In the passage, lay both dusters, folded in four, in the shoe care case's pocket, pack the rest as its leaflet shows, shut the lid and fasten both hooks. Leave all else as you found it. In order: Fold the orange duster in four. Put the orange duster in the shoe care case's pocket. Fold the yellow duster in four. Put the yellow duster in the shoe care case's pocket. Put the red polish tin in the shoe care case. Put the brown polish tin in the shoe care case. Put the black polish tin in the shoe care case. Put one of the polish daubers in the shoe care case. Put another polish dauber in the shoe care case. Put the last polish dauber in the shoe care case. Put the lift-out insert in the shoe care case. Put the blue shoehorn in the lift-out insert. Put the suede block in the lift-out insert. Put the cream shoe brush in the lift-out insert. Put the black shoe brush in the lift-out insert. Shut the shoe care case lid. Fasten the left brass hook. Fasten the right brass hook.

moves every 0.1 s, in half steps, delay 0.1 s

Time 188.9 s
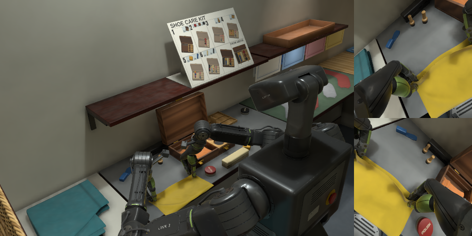C529 R502724526518594470429534562000t516540625i524550626m508549627r490543556l478542551e586686527 L461723491528593478553466423000t515461624i524451625m504454624r490457556l478458551e459687409

R500496500508500506500t500506496i499502499m499502497r500498503l501499503 L498498503t500496498i499497500m502494500r500500503l500500502
R498498503512500510500t499491499i501514500m499514499r500499505l501497505 L495498506t500509500i500485500m502482501r500504506l501503505
R495498506513500513500t499485500i500517501m499517500r500498506l500498504 L494498508502500501500t499514501i501483501m501480502r501504507l501503507
R491498508511500512500t499483500i500516500m499516500 L491498511506498502500t499514502i500484500m500484502r500501506
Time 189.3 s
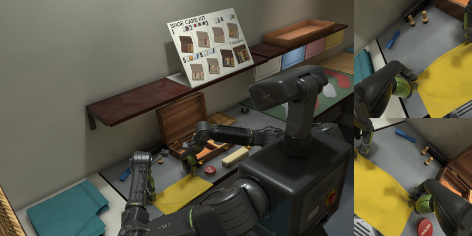C529 R502724527514596475428527563000t516540624i524554625m507554625r490541559l479540554e588687527 L460724492528593478553466423000t516462623i524446625m506446624r490458559l478459553e459687409

R490498510511500509500t500491500i499507500m499508500r500500502l500500502 L490496512509498505500t500507501i500493500m500493501l500500504
R488498511509498507500t500497500m500502500r500500502 L491498511511500506500m500498500r500500502l500500502
R488498511507500508500r500500502 L490498510512500504500
R490496510507500508500t500501500r500500502l500500502 L491496511512498504500r500500501
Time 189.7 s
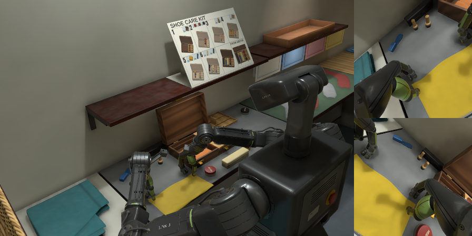C529 R499724530508598483426517565029t515525624i524569626m506569625r490541563l478539557e589687527 L458724495526595484555472421028t515475625i524432625m506431626r490460565l478461559e459687409

R491492511508500506500r500500502 L491490511509498505500
R494480508 L494478508506500502500
R495468503502500501500l501500501e491482508 L496466505504500501500
R496458502e488476511 L498460503
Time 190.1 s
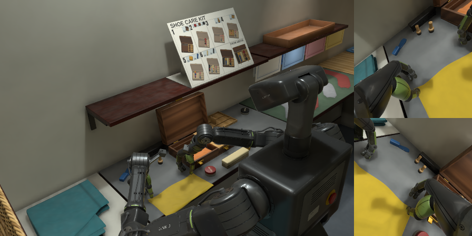C529 R497723532504599488425511566028t515525624i524568626m507569625r490540566l478539559e588687527 L455722498524597490556478420028t515475625i524432625m506431625r490460566l478461560e459687408

R496456502 L499458504
R496464502 L500464503
R498476499 L500474503
R501486498 L500484500
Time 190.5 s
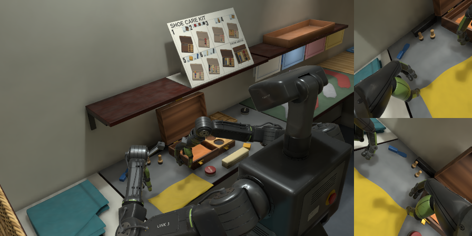C529 R495714533503599488425511566028t515525624i524568626m507569625r490540566l479539560e586683529 L455714498523597491556479420028t515475625i524432625m506431625r490460566l478461560e458684410

hold
hold
hold
R501496493503498502500t500488500i500512500m500512500 L501498498502506501500t500501500i500499500m500499500
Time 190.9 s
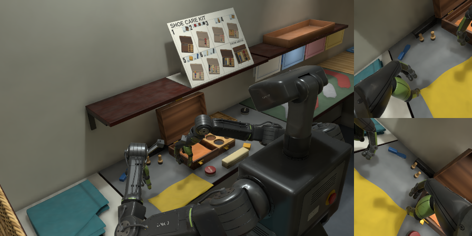C529 R495713533503599488425511565028t515525624i524568626m507569625r490540566l479539560e586682529 L454712499523597491556479420028t515475625i524432625m506431625r490460566l478461560e458683411

R499494482505498507500 L502496497502512501500
R498494468508496509500 L502492494502520504500
R495492458511494512500 L501488493503528505500
R495490452513494516500 L502488491505534504500
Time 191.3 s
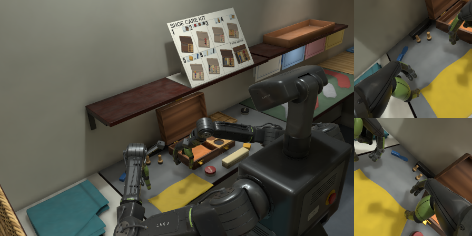C529 R494712528499600493423504564051t515514624i524580626m507580625r490540566l479539560e587683528 L454711498520597490546481413030t515476625i524431625m506431625r490460566l478461560e457683410

R496490448515492517500 L500488490505536504500
R496490448515492517500 L502488491503536505500
R494492449513492516500 L502488491503534505500
R496494448513492516500 L502490491505534504500
